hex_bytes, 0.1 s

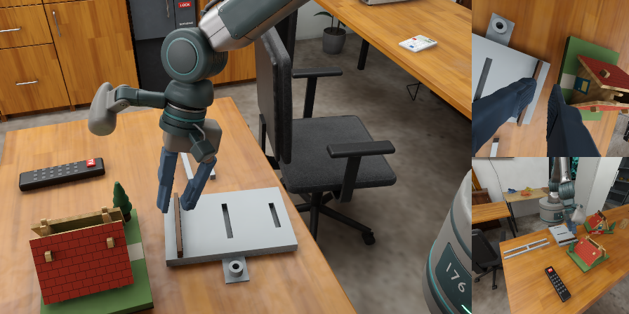R -110 503 503, -22 94 -25, -94 -27 -21, 22. Base. Camera 608, 0 63 78, 100 0 0

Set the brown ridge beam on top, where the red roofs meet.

7ED7F57FD85B93887EC16800800800
